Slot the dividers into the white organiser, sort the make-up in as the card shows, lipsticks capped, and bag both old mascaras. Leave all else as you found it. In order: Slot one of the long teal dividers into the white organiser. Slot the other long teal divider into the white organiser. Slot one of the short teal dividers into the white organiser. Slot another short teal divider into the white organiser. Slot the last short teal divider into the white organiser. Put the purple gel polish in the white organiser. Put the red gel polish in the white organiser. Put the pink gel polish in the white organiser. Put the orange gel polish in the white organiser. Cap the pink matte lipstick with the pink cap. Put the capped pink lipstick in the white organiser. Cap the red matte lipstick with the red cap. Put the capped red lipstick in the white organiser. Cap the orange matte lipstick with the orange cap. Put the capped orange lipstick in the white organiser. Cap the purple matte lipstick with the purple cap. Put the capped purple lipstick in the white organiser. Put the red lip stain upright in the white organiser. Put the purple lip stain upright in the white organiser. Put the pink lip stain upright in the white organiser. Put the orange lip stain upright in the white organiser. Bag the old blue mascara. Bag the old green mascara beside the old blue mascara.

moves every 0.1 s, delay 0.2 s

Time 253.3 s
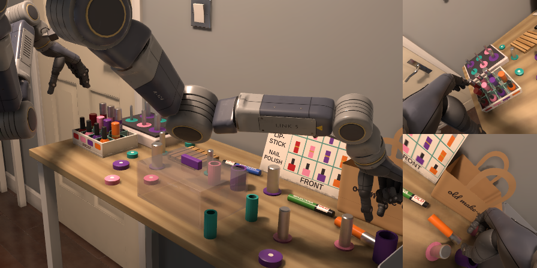C519 R586612466502599489579505561015t515526624i516568625m506543574r490540566l479539559e494566478 L403583596500600500430500428096t515512623i521394624m504394625r487393622l472396602e386587529

R501508501
R503518501
R503525501500501500500
R503526501
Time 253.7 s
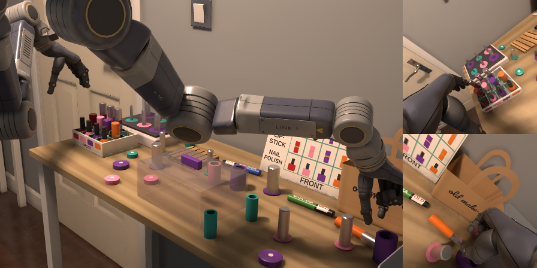C519 R587616467502599489579505561016t515525624i516569625m506543574r490540566l479539560e494566477 L403583596500600500430500428096t515512623i521394624m504394625r487393622l472396602e386587529

R501523500
R500517500t500504500i499498500
R499508499i499497500
R498502499t500504500
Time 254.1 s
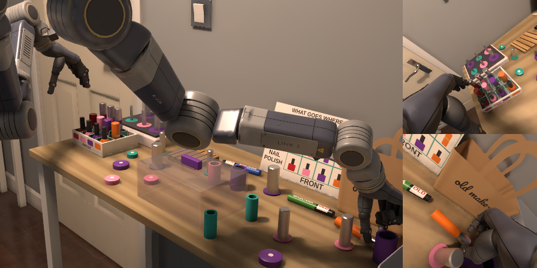C519 R588626467502599489580505560014t515526624i515568625m506543574r490540566l479539560e494568474 L403583596500600500430500428096t515512623i521394624m504394625r487393622l472396602e386587529

R498500499t500504500i500497500
Ri500496500
Rt500503500
Rt500499500i500501500
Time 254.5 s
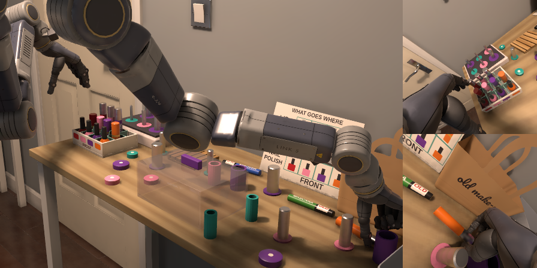C519 R588627467502599489580505560009t515530624i515565625m506543574r490540566l479539560e494569474 L403583596500600500430500428096t515512623i521394624m504394625r487393622l472396602e386587529

Rt500500499i500501500m500500499r500500499l500500499
R499499499t500501500i500499500
R499494499501500500500
R498487500503500501500m500500499r500500499e504494504
R498479501505500503500
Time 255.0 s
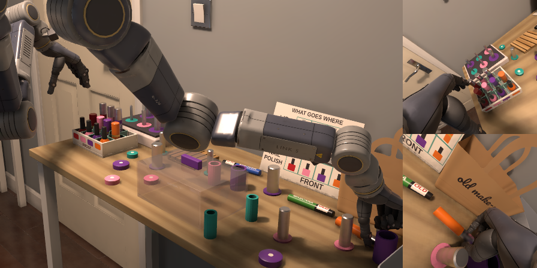C519 R588627467502599489580505560009t515530624i515565625m506543573r490540565l478539559e494569474 L403583596500600500430500428096t515512623i521394624m504394625r487393622l472396602e386587529

R499472501507500504500t500502500i500498500
R498467500509500504500
R498464501510500504500l501500499
R498465501509500505500
